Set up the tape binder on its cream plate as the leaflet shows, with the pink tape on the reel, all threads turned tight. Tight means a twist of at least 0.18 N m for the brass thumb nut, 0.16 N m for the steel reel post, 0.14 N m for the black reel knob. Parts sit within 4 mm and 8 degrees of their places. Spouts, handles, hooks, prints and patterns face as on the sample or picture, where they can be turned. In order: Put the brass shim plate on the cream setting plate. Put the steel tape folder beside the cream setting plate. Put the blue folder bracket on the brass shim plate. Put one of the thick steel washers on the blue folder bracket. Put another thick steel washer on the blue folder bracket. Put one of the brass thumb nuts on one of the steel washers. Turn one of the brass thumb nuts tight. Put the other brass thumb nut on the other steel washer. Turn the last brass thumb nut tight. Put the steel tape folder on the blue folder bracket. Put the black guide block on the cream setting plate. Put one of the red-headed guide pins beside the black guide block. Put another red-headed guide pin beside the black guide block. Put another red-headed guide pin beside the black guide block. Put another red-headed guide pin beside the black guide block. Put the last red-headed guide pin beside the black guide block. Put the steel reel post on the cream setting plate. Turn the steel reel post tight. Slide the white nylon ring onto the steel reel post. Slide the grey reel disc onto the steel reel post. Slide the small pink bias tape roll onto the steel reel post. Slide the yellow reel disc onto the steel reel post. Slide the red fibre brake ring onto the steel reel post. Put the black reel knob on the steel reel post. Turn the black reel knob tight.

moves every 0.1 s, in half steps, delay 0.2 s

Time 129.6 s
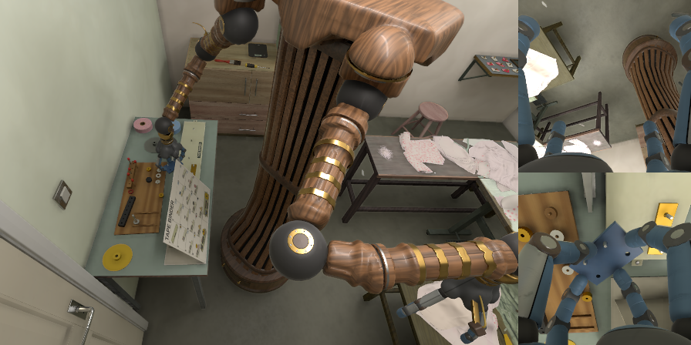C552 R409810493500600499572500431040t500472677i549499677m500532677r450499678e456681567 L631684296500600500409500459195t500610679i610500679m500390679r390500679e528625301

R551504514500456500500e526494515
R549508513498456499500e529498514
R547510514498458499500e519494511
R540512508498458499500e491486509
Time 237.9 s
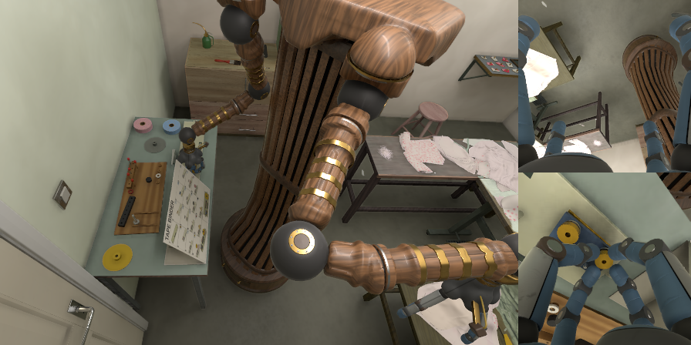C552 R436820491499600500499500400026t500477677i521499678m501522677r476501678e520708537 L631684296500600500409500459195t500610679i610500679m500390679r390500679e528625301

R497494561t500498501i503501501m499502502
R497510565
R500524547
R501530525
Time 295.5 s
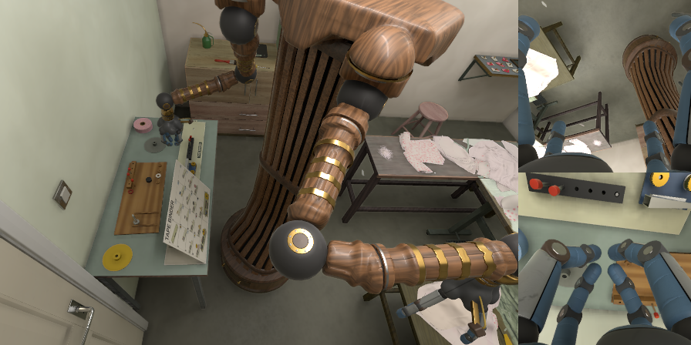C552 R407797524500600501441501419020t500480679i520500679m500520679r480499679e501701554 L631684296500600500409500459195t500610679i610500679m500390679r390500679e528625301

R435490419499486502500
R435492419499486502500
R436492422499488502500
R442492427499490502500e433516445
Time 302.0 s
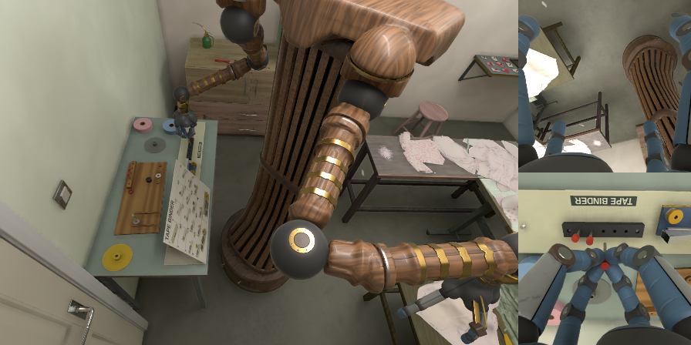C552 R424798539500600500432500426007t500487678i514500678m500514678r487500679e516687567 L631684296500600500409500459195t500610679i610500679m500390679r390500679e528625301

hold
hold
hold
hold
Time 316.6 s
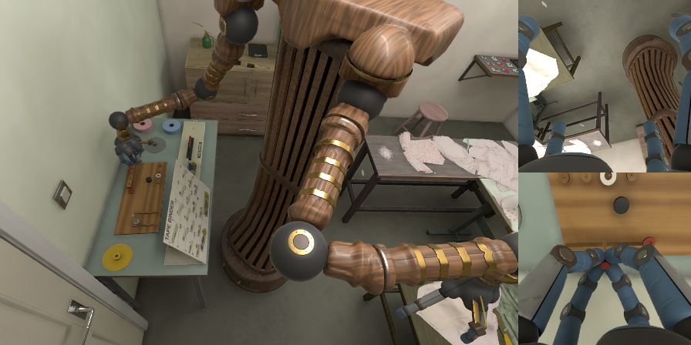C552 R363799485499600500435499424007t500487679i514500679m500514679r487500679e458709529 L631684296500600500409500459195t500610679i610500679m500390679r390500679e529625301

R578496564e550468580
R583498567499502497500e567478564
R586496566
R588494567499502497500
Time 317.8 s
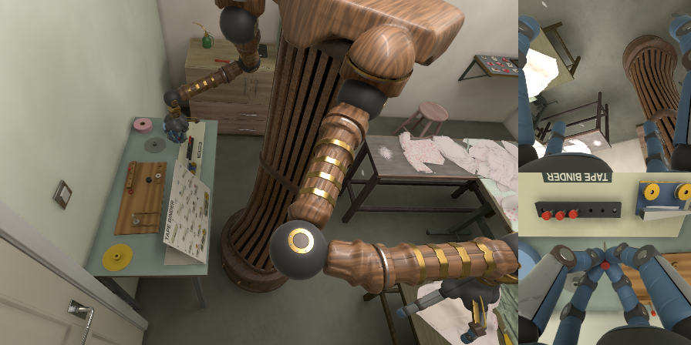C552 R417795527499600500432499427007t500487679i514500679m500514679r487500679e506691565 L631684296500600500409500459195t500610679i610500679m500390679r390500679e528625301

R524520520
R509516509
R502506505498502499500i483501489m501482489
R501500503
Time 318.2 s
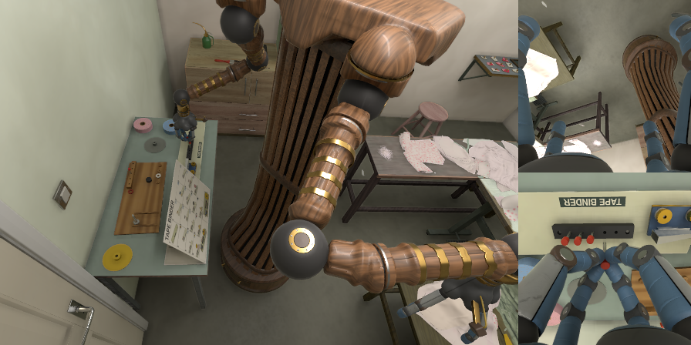C552 R425798533500600500431500428007t500487679i514500679m500514679r487500679e515688566 L631684296500600500409500459195t500610679i610500679m500390679r390500679e528625301

R501498503500500500500
hold
R504504502
R504508502
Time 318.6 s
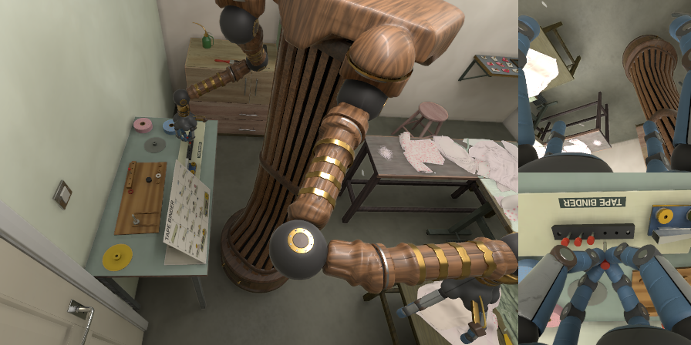C552 R425799533500600500430500428007t500487679i514500678m500514679r487500679e516688565 L631684296500600500409500459195t500610679i610500679m500390679r390500679e528625301

R502508501
R501510503
R501510503
R500510500
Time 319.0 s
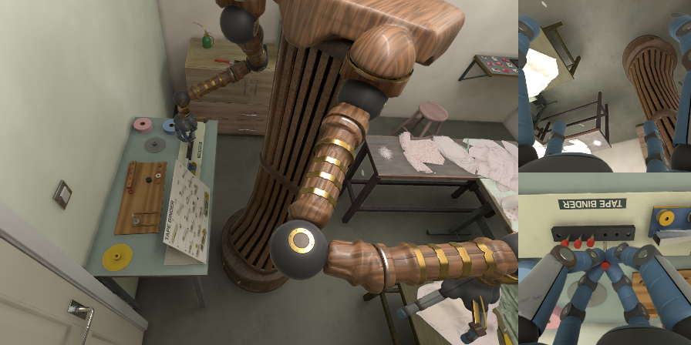C552 R425800533500600500430500428007t500487679i514500678m500514679r487500679e516689565 L631684296500600500409500459195t500610679i610500679m500390679r390500679e528625301

R500510500
R501510503
R503510504
R502510501
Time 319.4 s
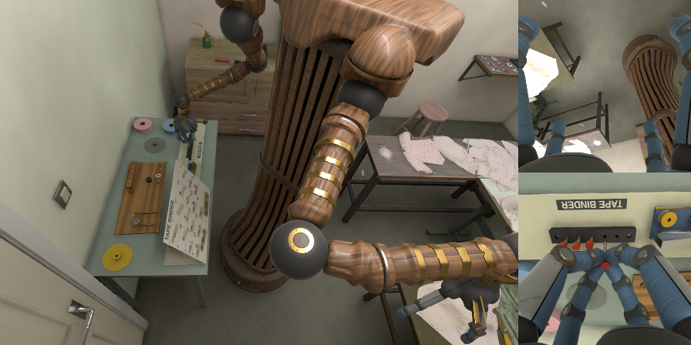C552 R425803533500600500430500428007t500487679i514500678m500514679r487500679e515690564 L631684296500600500409500459195t500610679i610500679m500390679r390500679e528625301

R502510501
R501510503
R501510503
R502510501
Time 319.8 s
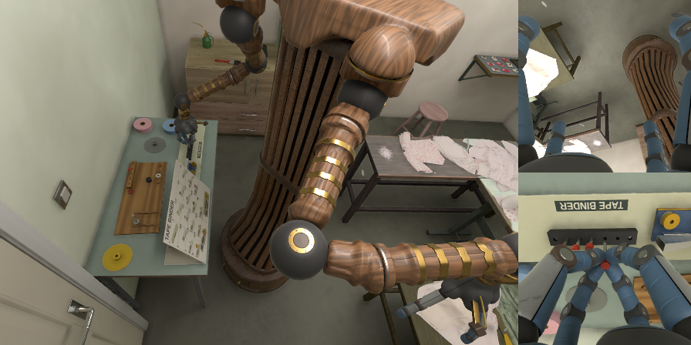C552 R425805533500600500430500428007t500487679i514500678m500514679r487500679e515690564 L631684296500600500409500459195t500610679i610500679m500390679r390500679e528625301

R502510501
R500510500
R500510500
R502510501
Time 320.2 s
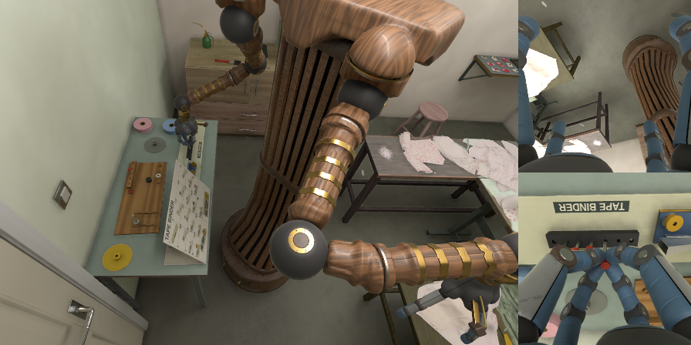C552 R425808534500600500430500428007t500487679i514500678m500514679r487500679e514691563 L631684296500600500409500459195t500610679i610500679m500390679r390500679e528625301

R501510503
R501510503
R501510503
R502510501
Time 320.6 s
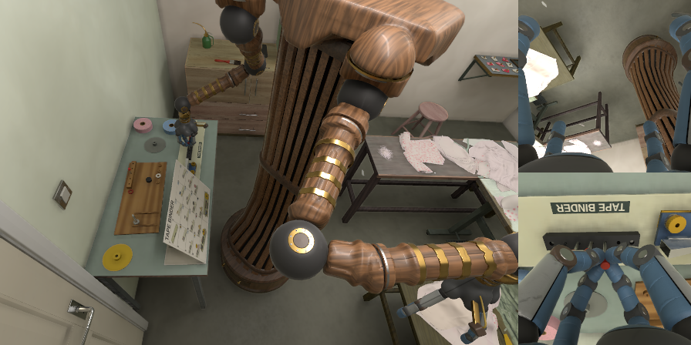C552 R425810533500600500430500428007t500487679i514500678m500514679r487500679e513692562 L631684296500600500409500459195t500610679i610500679m500390679r390500679e528625301

R504512502
R501500503
hold
hold
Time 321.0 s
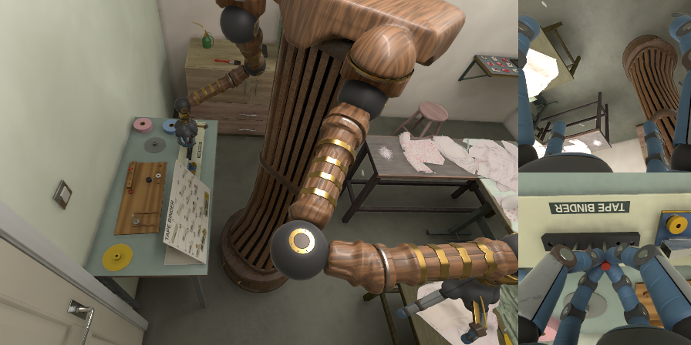C552 R425811533500600500430500428007t500487678i514500678m500514679r487500679e513692562 L631684296500600500409500459195t500610679i610500679m500390679r390500679e528625301

R501500503
hold
hold
hold
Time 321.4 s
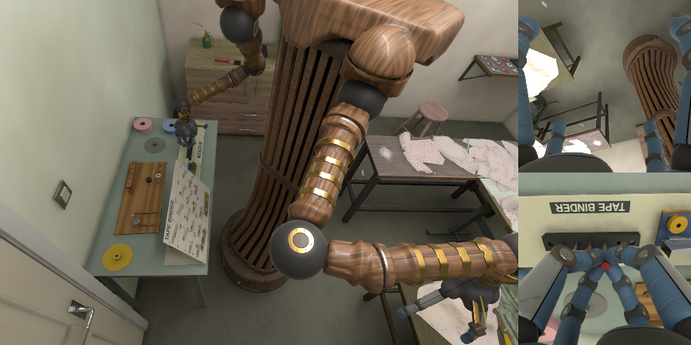C552 R425811533500600500430500428007t500487678i514500678m500514679r487500679e513692562 L631684296500600500409500459195t500610679i610500679m500390679r390500679e528625301

R503506504
R501510503
R502514501i484501491
R501500503
Ri483500490m500481489r517500489
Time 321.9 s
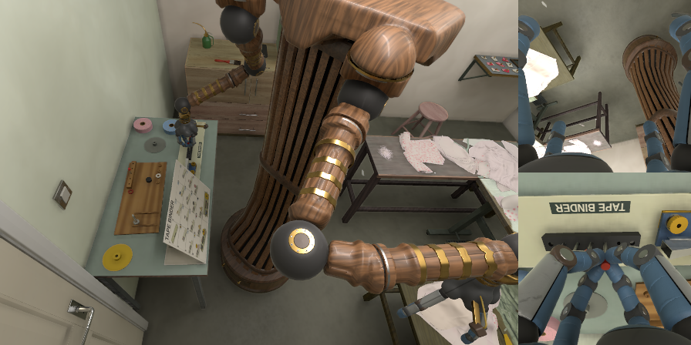C552 R425811533500600500430500428007t500488678i514500678m500514679r487500678e513692562 L631684296500600500409500459195t500610679i610500679m500390679r390500679e528625301

hold
hold
hold
hold
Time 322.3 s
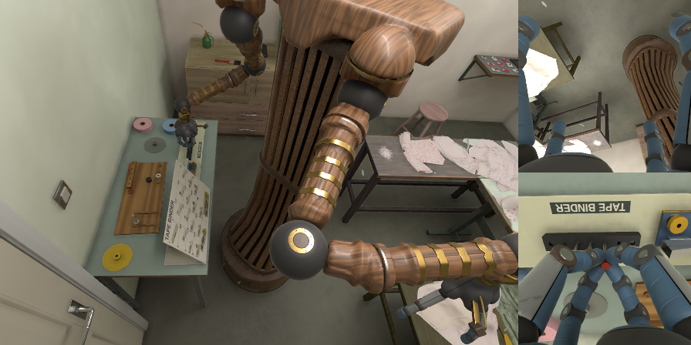C552 R425811533500600500430500428007t500487678i514500678m500514679r487500678e513692562 L631684296500600500409500459195t500610679i610500679m500390679r390500679e528625301

hold
R502504501
R502508501
R502512501
R503516504
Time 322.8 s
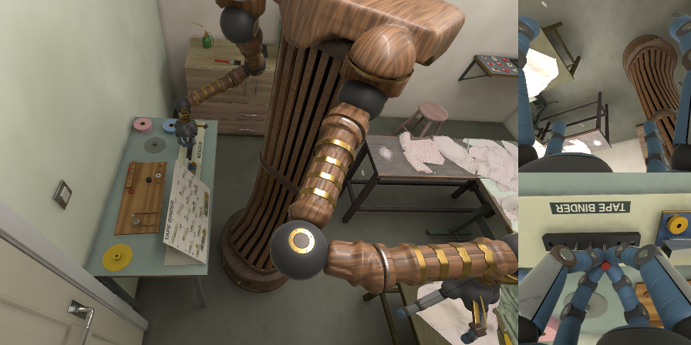C552 R425811533500600500430500428007t500488678i514500678m500514679r487500678e513692562 L631684296500600500409500459195t500610679i610500679m500390679r390500679e528625301

R501500503
hold
hold
hold
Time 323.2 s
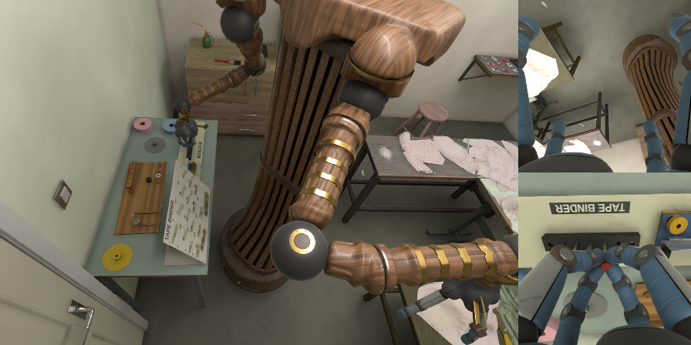C552 R425811533500600500430500428007t500488678i514500678m500514679r487500678e513692562 L631684296500600500409500459195t500610679i610500679m500390679r390500679e528625301

hold
hold
R504490502
R503476504
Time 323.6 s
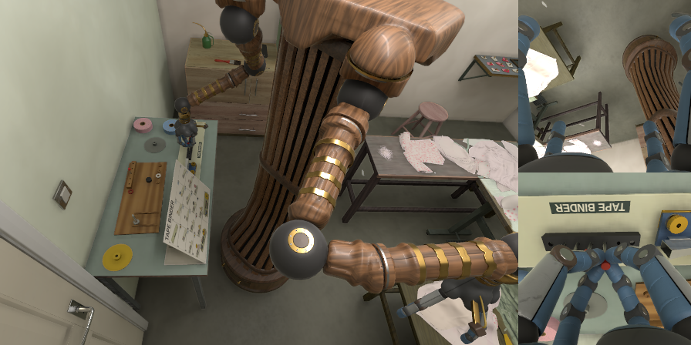C552 R425811533500600500430500428007t500488678i514500678m500514679r487500678e513693562 L631684296500600500409500459195t500610679i610500679m500390679r390500679e528625301

R501460503
R502450501
R500458500
R501472503
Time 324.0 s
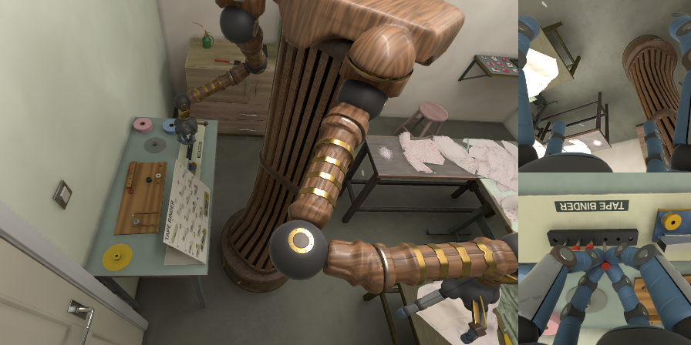C552 R425804533500600500430500428007t500488678i514500678m500514679r487500678e515691563 L631684296500600500409500459195t500610679i610500679m500390679r390500679e528625301

R501486503
hold
hold
hold
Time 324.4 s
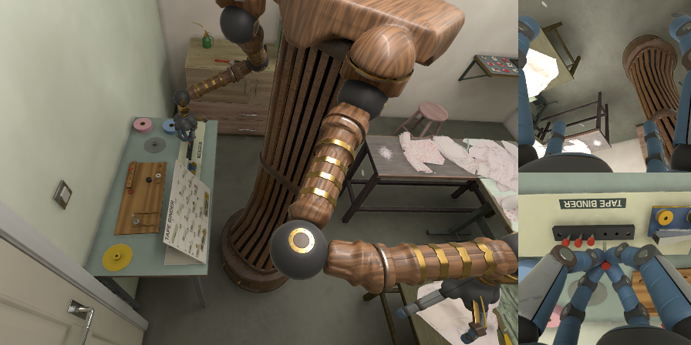C552 R425799533500600500430500428007t500488678i514500678m500514679r487500678e516688565 L631684296500600500409500459195t500610679i610500679m500390679r390500679e528625301

hold
R499502502
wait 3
R502502501497500501500
R502506501496500500500
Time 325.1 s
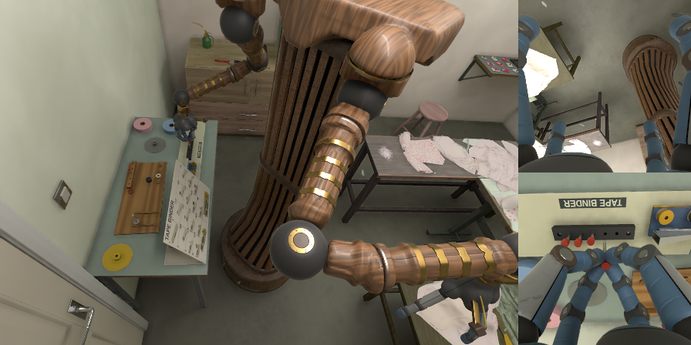C552 R425799533500600500430500428007t500488678i514500678m500514679r487500678e516689565 L631684296500600500409500459195t500610679i610500679m500390679r390500679e528625301

R501508503
R500510500
R500510500
R502510501
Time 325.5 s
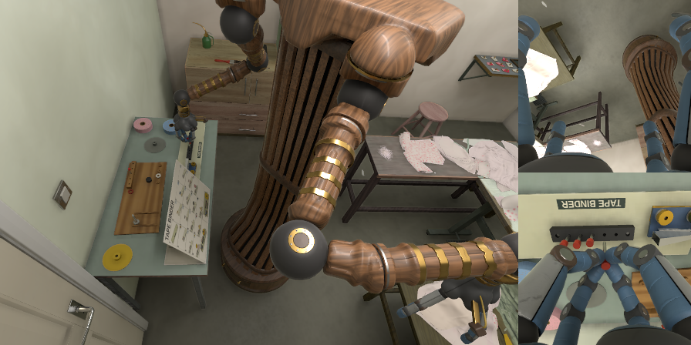C552 R425801533500600498430499428007t500488678i514500678m500514679r487500678e516689565 L631684296500600500409500459195t500610679i610500679m500390679r390500679e528625301

R501510503
R501510503
R501510503
R502510501
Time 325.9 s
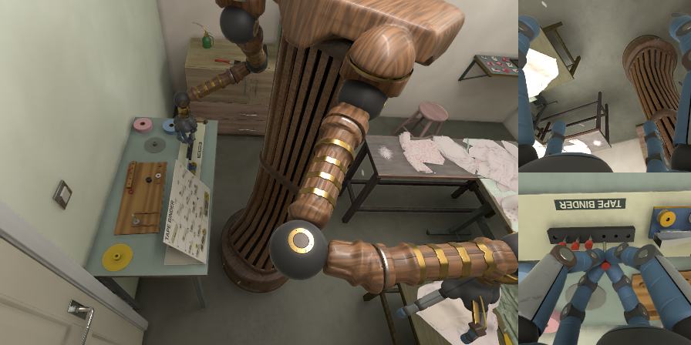C552 R425803533500600498430499428007t500488678i514500678m500514679r487500678e515690564 L631684296500600500409500459195t500610679i610500679m500390679r390500679e528625301

R502510501
R501510503
R501510503
R500508500
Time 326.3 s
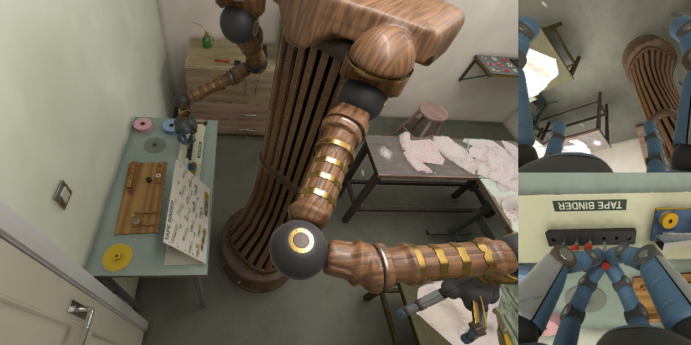C552 R425806533500600498430499428007t500488678i514500678m500514679r487500678e515691563 L631684296500600500409500459195t500610679i610500679m500390679r390500679e528625301

R500508500
R501510503
R501510503
R502510501
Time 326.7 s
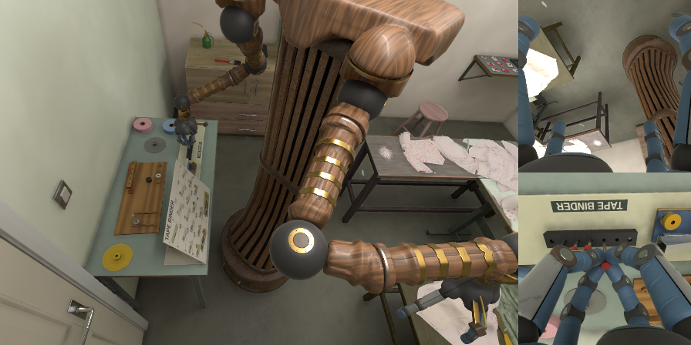C552 R425808533500600498430499428007t500488678i514500678m500514679r487500678e514691563 L631684296500600500409500459195t500610679i610500679m500390679r390500679e528625301

R502510501
R501510503
R501510503
R501510503
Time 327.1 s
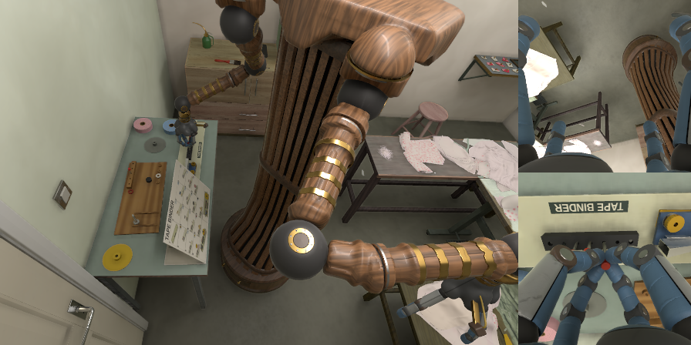C552 R425810533500600498430499428007t500488678i514500678m500514679r487500678e514692562 L631684296500600500409500459195t500610679i610500679m500390679r390500679e528625301

R501510503
R502510501
R502510501
R502510501
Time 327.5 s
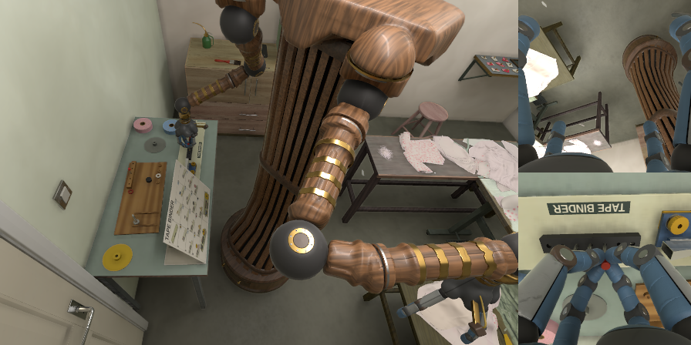C552 R425812533500600498430499428007t500488678i514500678m500514679r487500678e513693561 L631684296500600500409500459195t500610679i610500679m500390679r390500679e528625301

R501508503
hold
hold
R502498501
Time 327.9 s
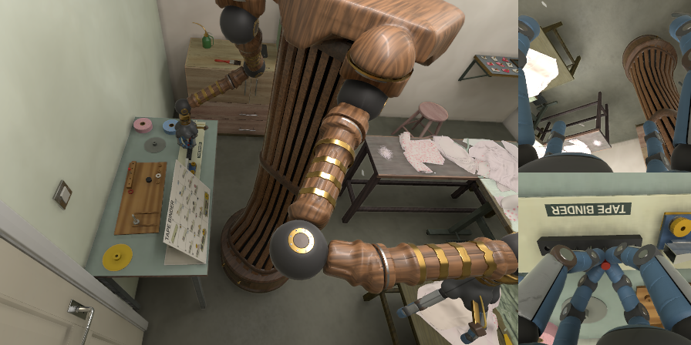C552 R425814533500600498430499428007t500488678i514500678m500514679r487500678e513694560 L631684296500600500409500459195t500610679i610500679m500390679r390500679e528625301

hold
hold
Rt500510494i484500491m500484491r515500492
R502498501t500505497i493500496m500492496r507500496
R502496501t500499500i501500500m500501500r500500499
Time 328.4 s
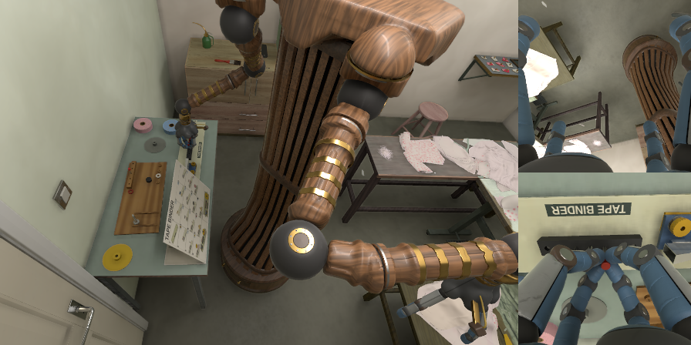C552 R425814533500600498430499428007t500488678i514500678m500514679r487500678e513694560 L631684296500600500409500459195t500610679i610500679m500390679r390500679e528625301

R501496503r499500500
Rt500499500i501500500m500502500r499500500
R501494503t500498500i502500500m500502500r498500500
R502476501t500497499i503500499m500503499r497500499
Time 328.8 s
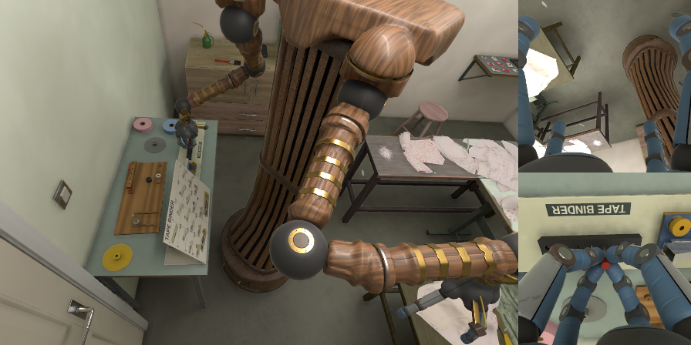C552 R425814533500600498430499428011t500486679i516500679m500516679r486500679e513694561 L631684296500600500409500459195t500610679i610500679m500390679r390500679e528625301

R496456498t500498499i502500499m500501499r498500499
R476444486t500496500i503500500m500503500r496500500
R452442470i502500501
R431454455r497500501e441518494
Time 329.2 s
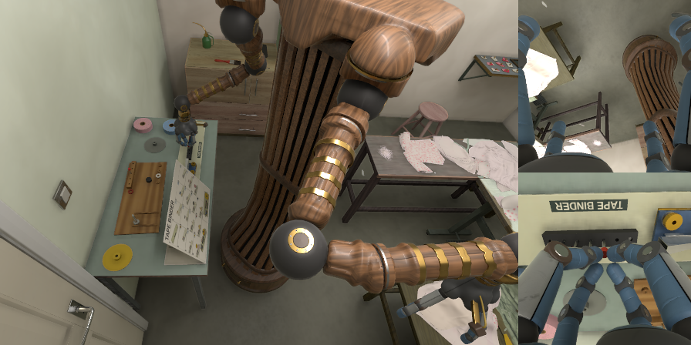C552 R425808533500600498430498428015t500483678i518500678m500518679r484500678e514692562 L631684296500600500409500459195t500610679i610500679m500390679r390500679e528625301

R419470447
R414482443
R415488446502500501500
R415490446
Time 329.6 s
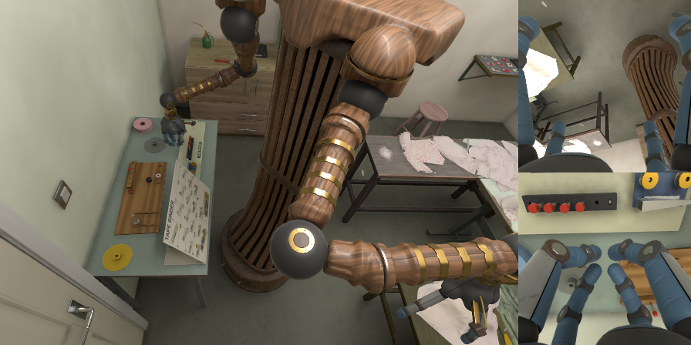C552 R408798522500600498430499428020t500480679i520500679m500520679r480500678e503695561 L631684296500600500409500459195t500610679i610500679m500390679r390500679e528625301

R415490446
R416490444e414520458
R416490444
R419490447e422516449
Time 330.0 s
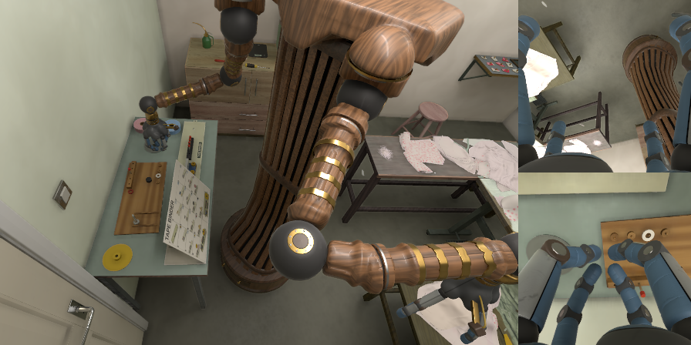C552 R389796510501600499430499428020t500480679i520500679m500520679r480500679e485703551 L631684296500600500409500459195t500610679i610500679m500390679r390500679e528625301

R424492450501500503500e428514447
R427494453
R425494453
R426496455
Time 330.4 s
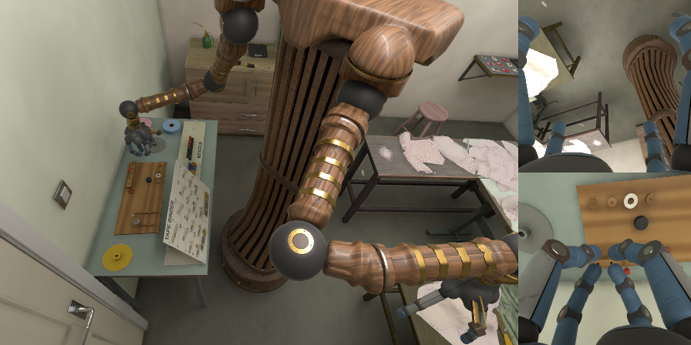C552 R371794498501600499430500428020t500480679i520500679m500520679r480500679e467706541 L631684296500600500409500459195t500610679i610500679m500390679r390500679e528625301

R431502458
R445510467501500503500
R463518480
R480516490
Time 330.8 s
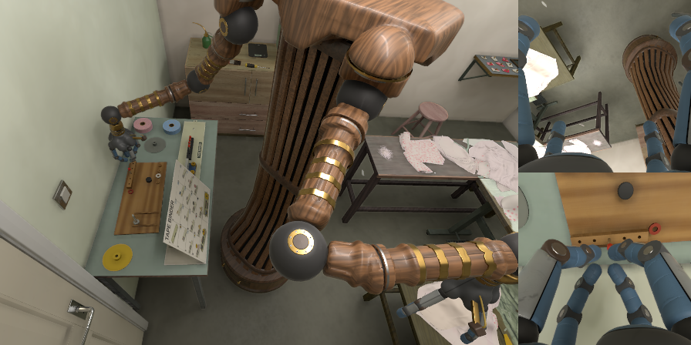C552 R356795487501600499430500428020t500480679i520500679m500520679r480500679e449703534 L631684296500600500409500459195t500610679i610500679m500390679r390500679e529625301

R494506499
hold
R503498504
hold
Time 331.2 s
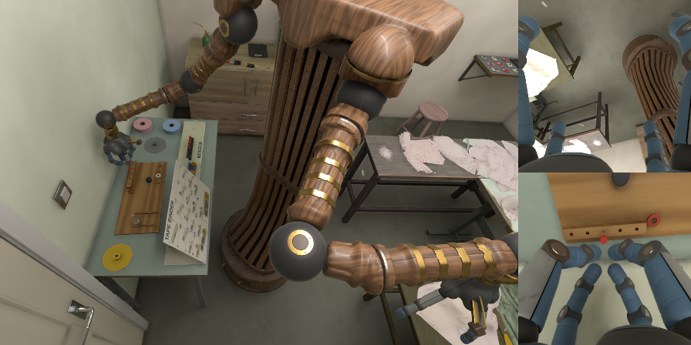C552 R352798485501600500430500428020t500480679i520500679m500520679r480500679e442701530 L631684296500600500409500459195t500610679i610500679m500390679r390500679e529625301

R501508503
R501526503
R501544503
R502556501
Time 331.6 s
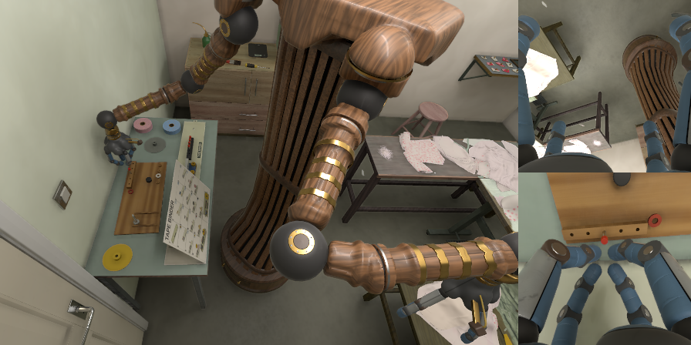C552 R352799485500600500430500428020t500480679i520500679m500520679r480500679e442701530 L631684296500600500409500459195t500610679i610500679m500390679r390500679e529625301

R504556502
R504546502
R502532501
R502520501
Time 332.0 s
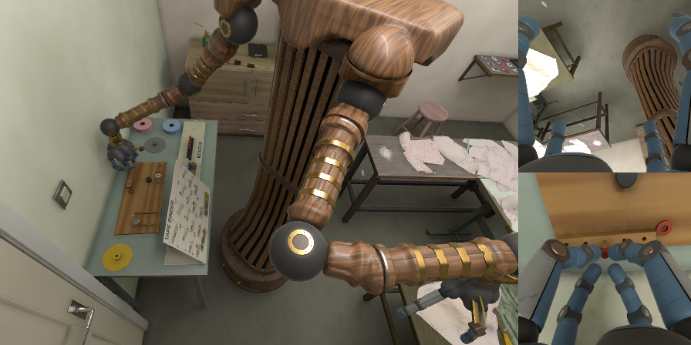C552 R352811485501600500430500428020t500480679i520500679m500520679r480500679e440702526 L631684296500600500409500459195t500610679i610500679m500390679r390500679e529625301

R504510502
R502502501
hold
hold
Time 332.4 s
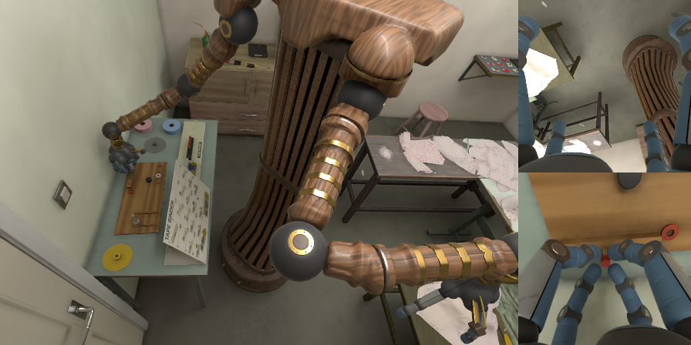C552 R352816485500600500430500428020t500480679i520500679m500520679r480500679e439702524 L631684296500600500409500459195t500610679i610500679m500390679r390500679e529625301

Rt500504500i495500500m500494499r504500500
hold
Rt500505500i495500500m500494500r505500500
Rt500504500i495500500m500495500r505500500
Rt500505500i495500500m500495500r505500500
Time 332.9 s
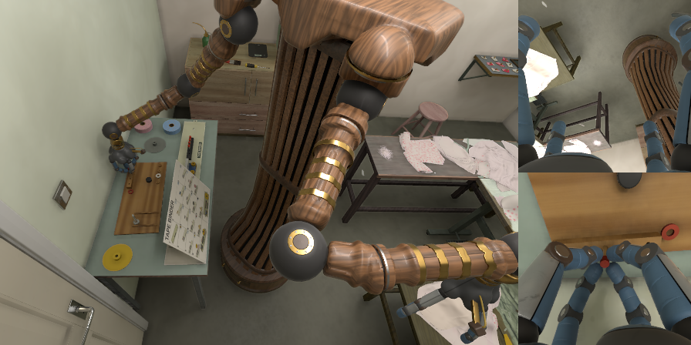C552 R351816486500600500430500428013t500484679i517500679m500516679r483500679e439702524 L631684296500600500409500459195t500610679i610500679m500390679r390500679e529625301

Rt500499500i499500500m500500499r503500500
Rt500504497i493500495m500493495r506500496
Rt500509494i486500491m500486491r513500491
R502500501t500513492i481500488m500481489r517500488
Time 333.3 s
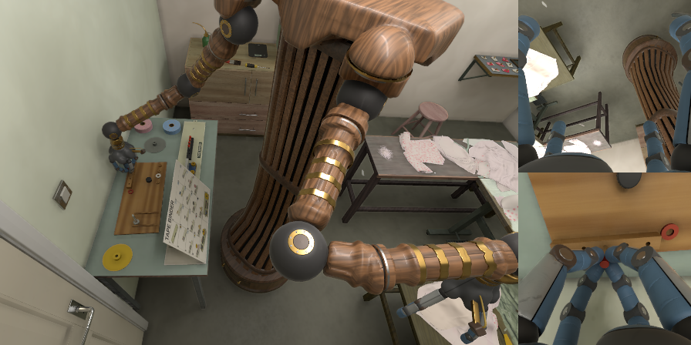C552 R352815486500600500430500428011t500485680i515500680m500515680r485500680e439702524 L631684296500600500409500459195t500610679i610500679m500390679r390500679e529625301

Rt500512493i483500489
Ri483500490r516500491
Rt500511494m500483490r516500491
hold
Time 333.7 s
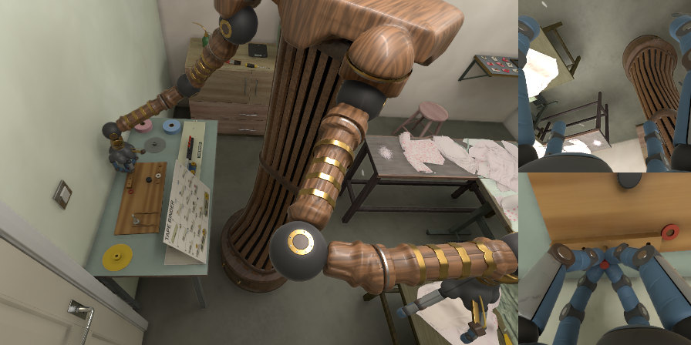C552 R352816485500600500430500428007t500486678i513500678m500513678r487500678e439702524 L631684296500600500409500459195t500610679i610500679m500390679r390500679e529625301

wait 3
R502496501
hold
R504498502
hold
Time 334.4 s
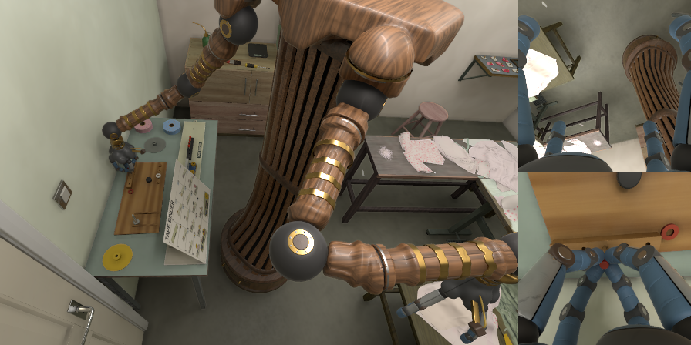C552 R352815485500600500430500428007t500486678i513500678m500513678r487500678e439702524 L631684296500600500409500459195t500610679i610500679m500390679r390500679e529625301

hold
R502478501
R504458502e513502511
R512440508
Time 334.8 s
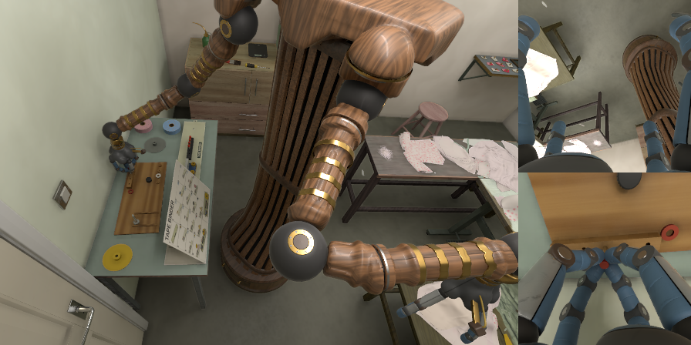C552 R352815485500600500430500428007t500486678i513500678m500513678r487500678e439702524 L631684296500600500409500459195t500610679i610500679m500390679r390500679e529625301

R524434514
R545446526
R563462535e559504548
R575474543e554488566
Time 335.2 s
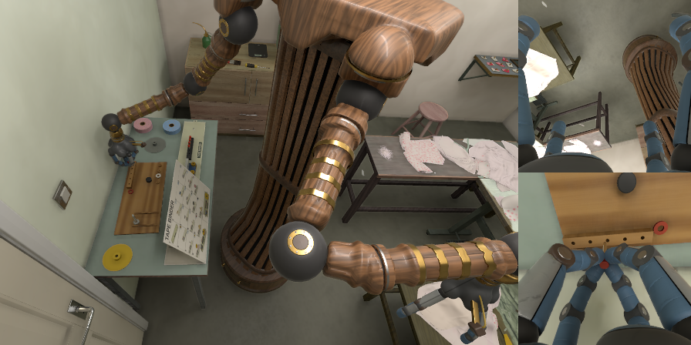C552 R355802488499600500430499428007t500486678i513500678m500513678r487500678e445703530 L631684296500600500409500459195t500610679i610500679m500390679r390500679e529625301

R581484548e560488565
R585490550m501484491e573496551
R587492549e579498543
R589494550e579492543
